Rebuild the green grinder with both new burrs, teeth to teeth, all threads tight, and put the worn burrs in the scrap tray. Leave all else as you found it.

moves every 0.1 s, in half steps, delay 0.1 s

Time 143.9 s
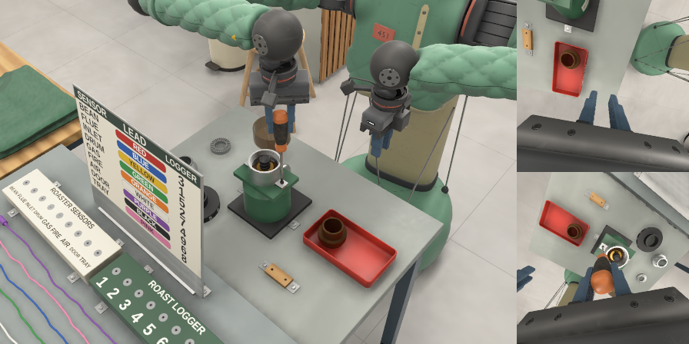C546 R502675445500600500400500499029e428644544 L554694447500600500567500575022e675627413

R501494504
R501486504500510500500e502492498
R502486502500548500500e504482501
R502490502498588500500e506478501
R502494502498610500500e506478503
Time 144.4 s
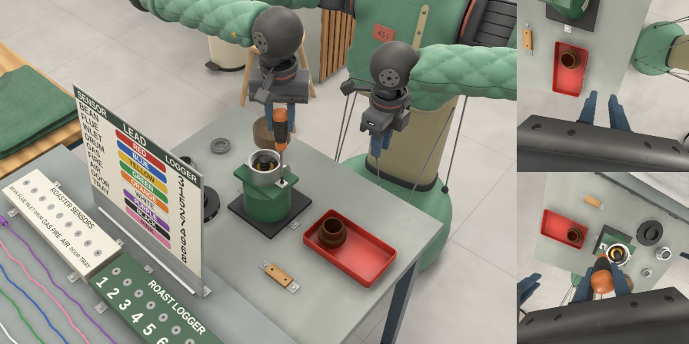C546 R502674445500600500402500521029e428641545 L554694447500600500567500575022e675627413

R502496502500614500500
R502496502500614500500e508476501
R500498502500614500500
R500494502500616500500e507474503
R500496502500616498500e510470502
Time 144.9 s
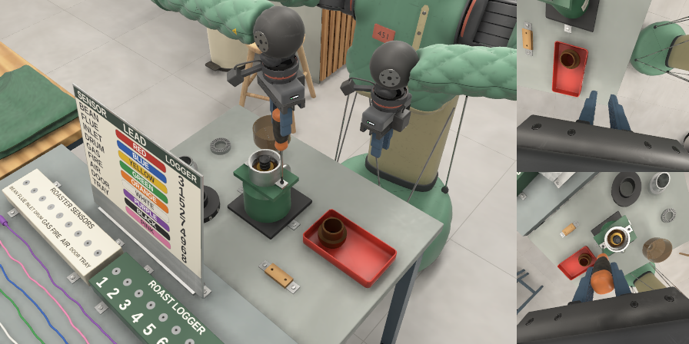C546 R502674445500600500467500594029e429633547 L555694447500600500567500575022e675627413

R500496500498614500500
R500496502500614500500e510474502
R500498502500616500500
R498496502500618500500e514468503
R498498502500616500500
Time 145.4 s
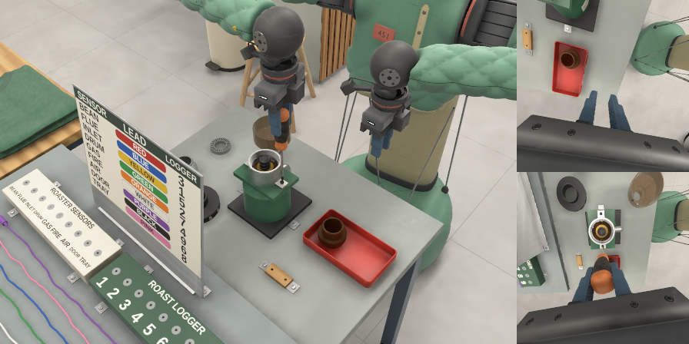C546 R502673445500600500564500577029e432625550 L555694447500600500567500575022e675627413

R500494502498616500500e516466503
R500496502498616500500
R497496504500608500500e516468503
R497502504500568498500
R499506504500520500500
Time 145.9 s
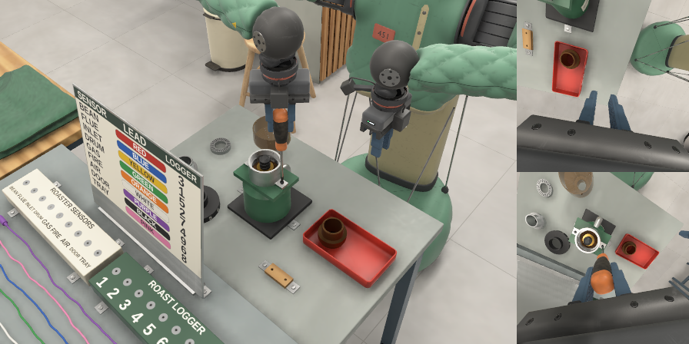C546 R502673445500600500599500489029e436615553 L555694447500600500567500575022e675627413

R499508504500460500500
R500504502500412500500e487540481
R500502502498390500500
R502502502498384500500e485548481
R502504502498384500500
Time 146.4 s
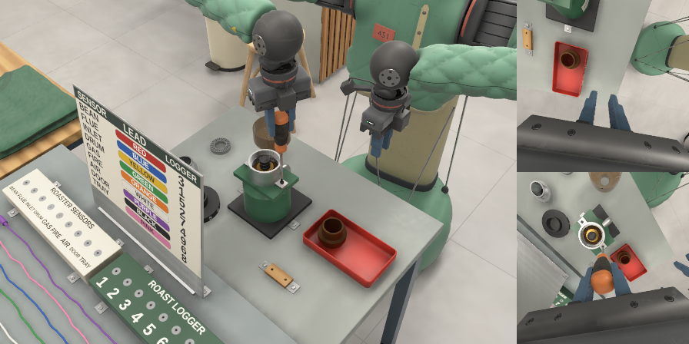C546 R502675445500600500590500545029e434619551 L554694447500600500567500575022e675627413

R502504502500386500500e487546481
R502504502500382500500
R501504504498384500500e488544486
R501504504498384500500
R501504504498392500500e493540484
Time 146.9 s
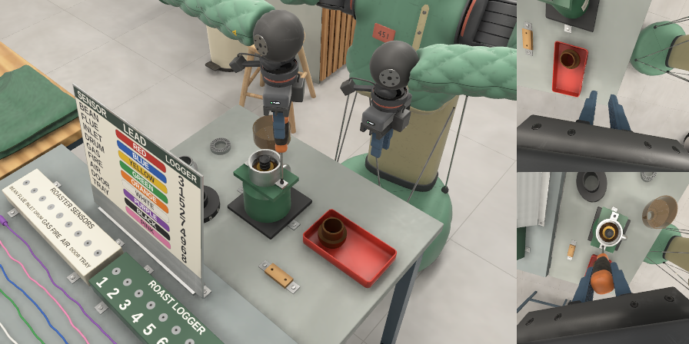C546 R502675445500600500507500600029e430629549 L554694447500600500567500575022e675627412

R502504502500432500500
R502504502500472500500
hold
hold
R499482504
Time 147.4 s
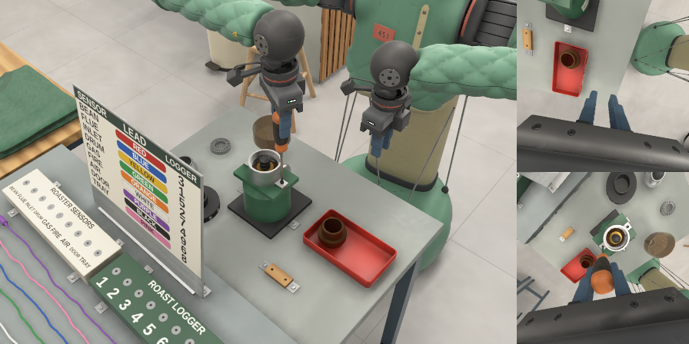C546 R502675445499600500466500594029e430633547 L555694447500600500567500575022e675627412

R499460504
R497432504498504500500e510474500
R490418508498506500500e512468502 L497496504
R462424517500512500500e498478522 L475498501
R432444526500516500500e485494538 L445500500
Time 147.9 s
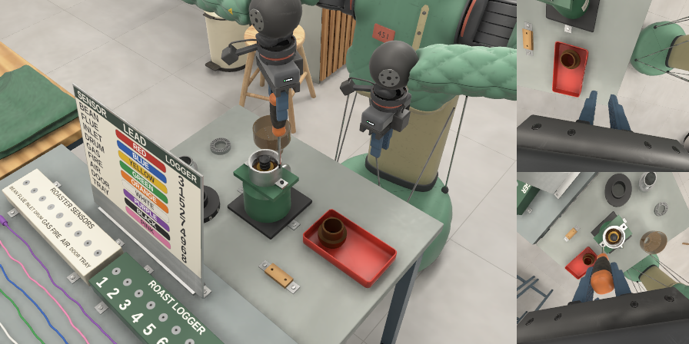C546 R501661446500600499469500595029e431628549 L554694447500600500567500575022e675627413

R405466531500520500500e476504552 L415504498500502500500
R400480532500522500500e473512554 L399504497
R398484534500522500500e473516554 L393504496498502500500
R400482534500522500500e475516554 L395502496
R402482536500520500500e478516553 L396502499500502502500
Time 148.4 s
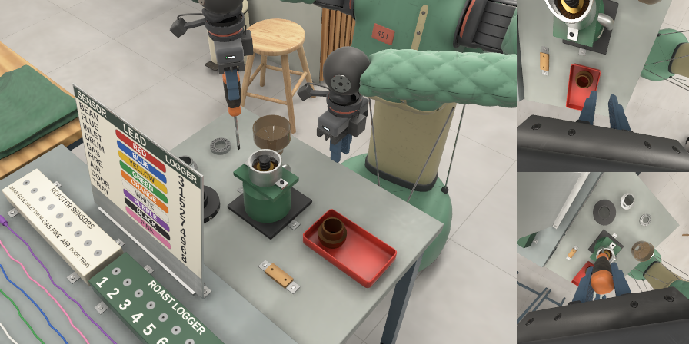C546 R476655453500600500487500599029e425627564 L530696446501600500568500574022e653625410

R404482535500520502500e481516547 L399504497500502502500
R405484531500520502500e484514542 L401514496500502502500
R403484530500522500500e485516538 L409526495500502502500
R405484531500522500500e487514536 L440546497
R409484530500520500500e490512531 L472560497
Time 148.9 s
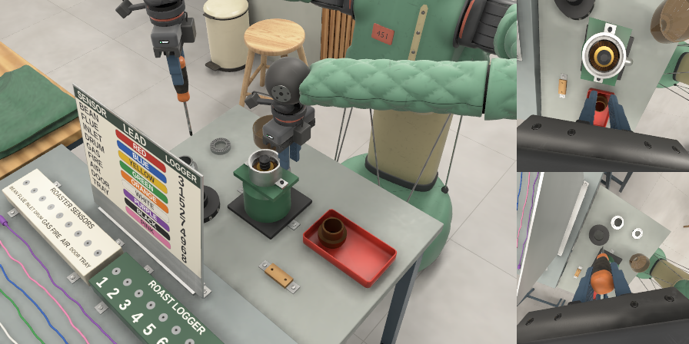C546 R450651462501600500506500600029e420630579 L504700445500600500569500573022e627625411

R428486525500516502500 L494560497
R445488520500512502500 L502550500
R473490511 L504534503
R491494504500502500500 L504524503
L504510501
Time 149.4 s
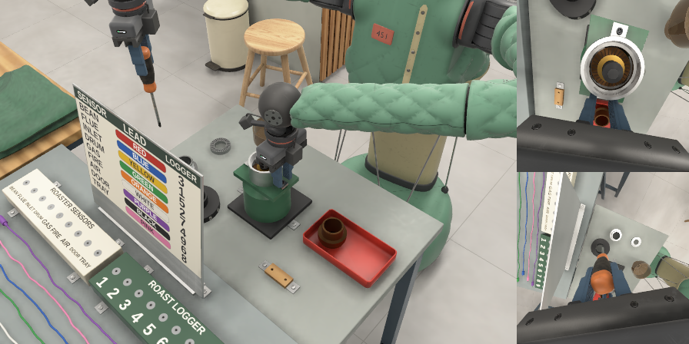C546 R434649467500600499517501599029e418632587 L502713445500600500569500573022e621632410

hold
hold
L502496500500502500495
hold
L502498500500500500500
L502498500500498500495
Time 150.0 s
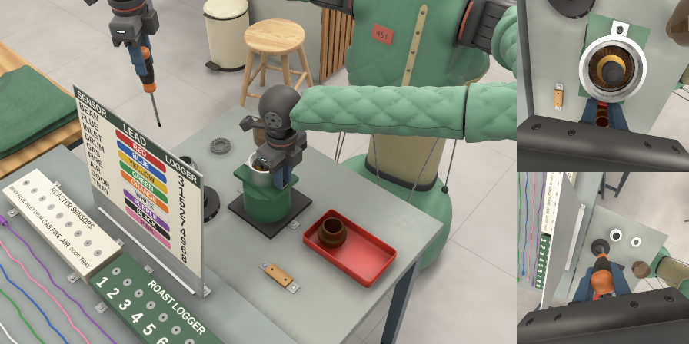C546 R434649467500600499517501599029e418632587 L502715445500600500570500572017e621633409

hold
L504496501500500500497
hold
L504496501500500500497
hold
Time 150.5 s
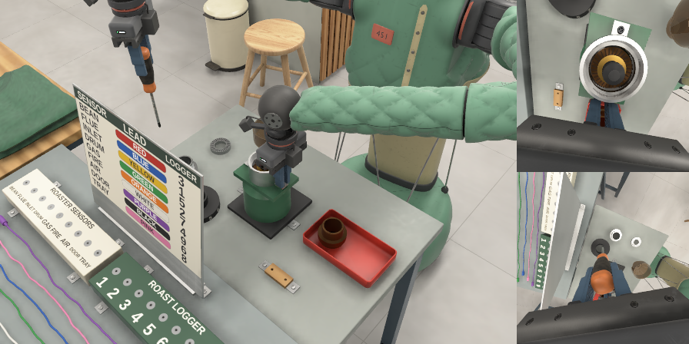C546 R434649467500600499517501599029e418632587 L502715445500600500569500572008e621633409

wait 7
R506496499
R508494500
R508494500
hold
hold
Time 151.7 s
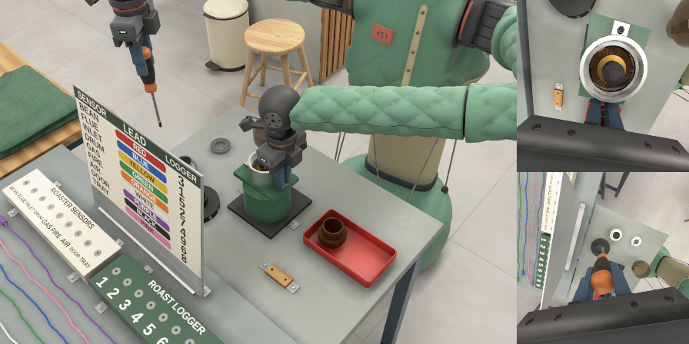C546 R435649467500600499517501599029e418632587 L502714445500600500569500572008e621633409

hold
L504476501e491492504
L504454501
L503434496
L503438486500496500500
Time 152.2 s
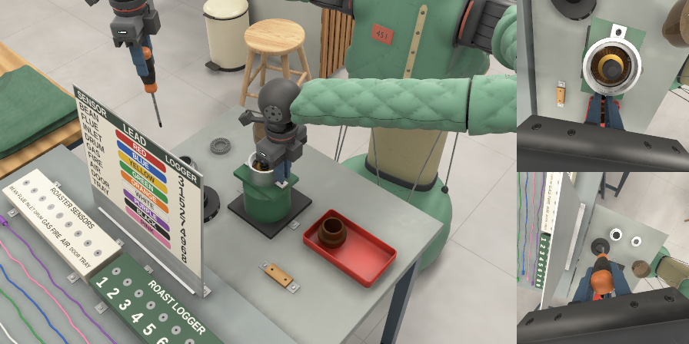C546 R435649467500600499517501599029e418632587 L502709445500600500569500572008e622630410

L501466462500490500500
L502500435500486500500
L504532415500484500500e505534487
L505546409500482500500e498536487
L503552407500482500500e496540487
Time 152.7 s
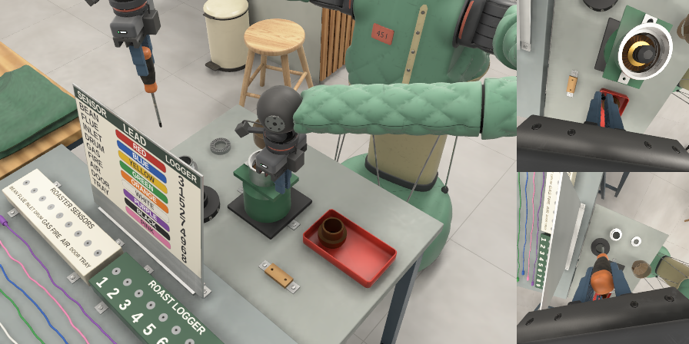C546 R435649467500600499517501599029e418632587 L502707430500600500561500579008e625630410

L503552409500482502500
L503554407498482502500
L503556411498482500500
L502568423498482500500
L503574442500482500500e481550490
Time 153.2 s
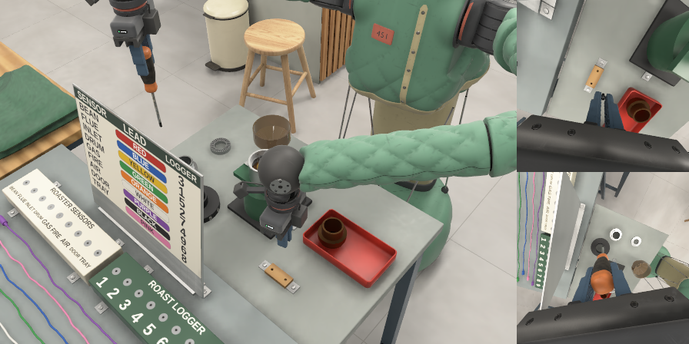C546 R435649467500600499517501599029e418632587 L502722407500600500547500588008e627640407

L504566468500488502500e481542492
L502550490
L504526503
hold
hold
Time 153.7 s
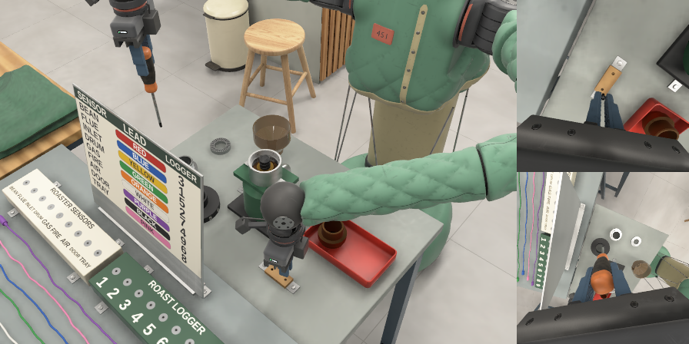C546 R435649467500600499517501599029e418632587 L502736401500600500541500591008e625647405

L502496500
hold
L502498500
L502498498
L504498499
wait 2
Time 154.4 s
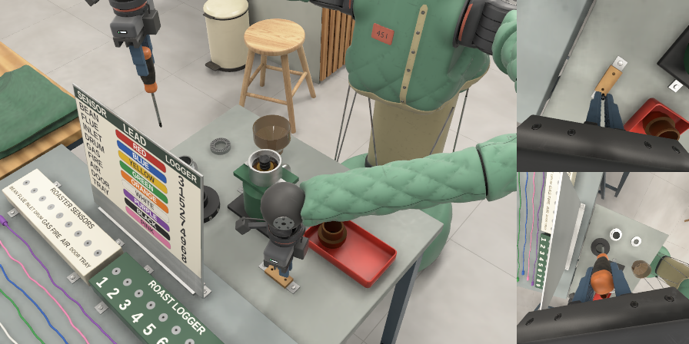C546 R435649467500600499517501599029e418632587 L502736400500600500541500591008e625647405

L502496500
hold
L502502500
L502510500
L502518498
L502518498
L502514500
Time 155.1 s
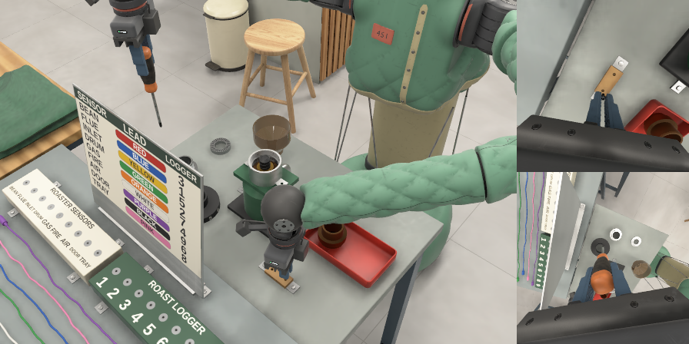C546 R435649467500600499517501599029e418632587 L502738400500600500541500591008e625649405

L502510500
L502508500
L502506500
L502504500
hold
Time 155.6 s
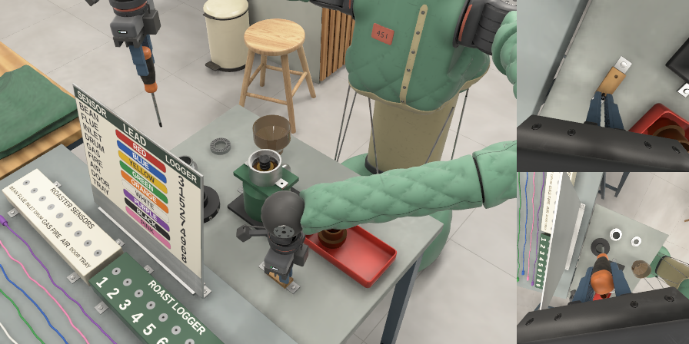C546 R435649467500600499517501599029e418632587 L502742400500600500541500591008e624651404

hold
hold
L504494503
L504490503500500500514
hold
L502494500
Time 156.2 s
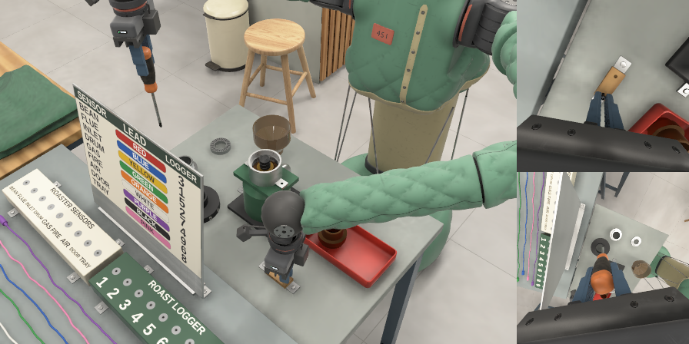C546 R435649467500600499517501599029e418632587 L502741400500600500541500591008e625650404

hold
hold
hold
L502474500
L502450502500502500500
L500420512500506500500e490470508
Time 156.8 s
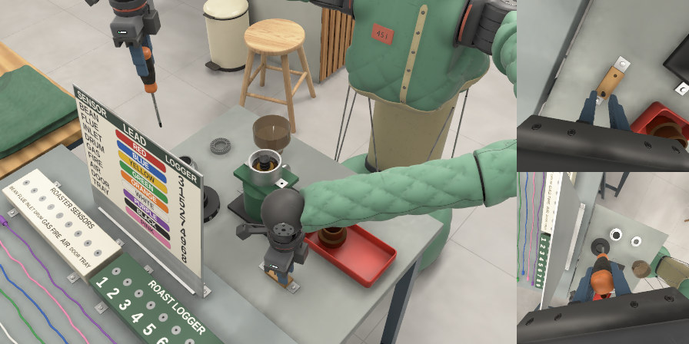C546 R435649467500600499517501599029e418632587 L502738400500600500541500591022e625650404

L495406526500510500500e488458512
L489400545500512500500e483458513
L484410562500514500500
L480424576500512500500
L475432587500512500500
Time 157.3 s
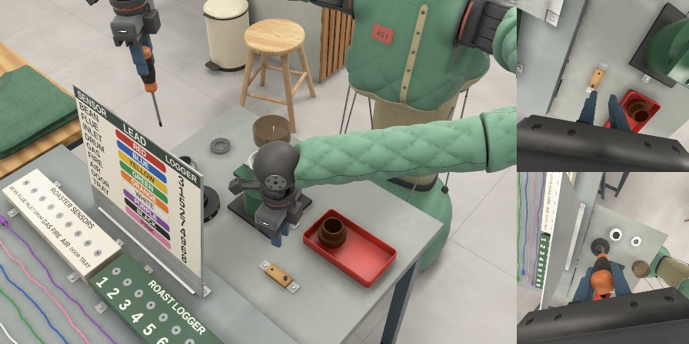C546 R435649467500600499517501599029e418632587 L499716411500600500550500587022e625638407

L472442594500512500500
L474450597500512500500
L473458599500512500500e450478519
R504496501 L473462601502514500500e443478522
L470464604502514500500
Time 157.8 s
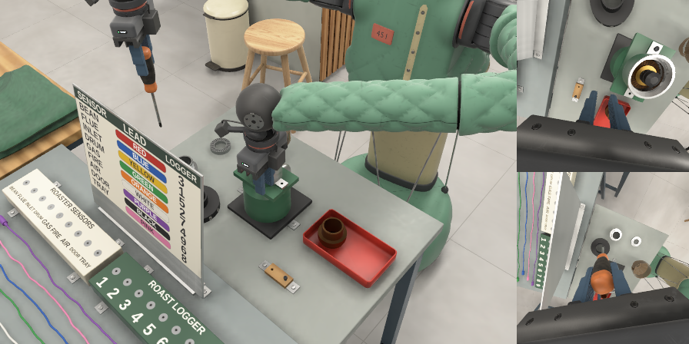C546 R435649467500600499517501599029e418632587 L492703435500600499559501581022e617629412

L470466602500512500500
L471480600500512500500
L475500591500510500500
L484532564502508500500
L493558537502508500500
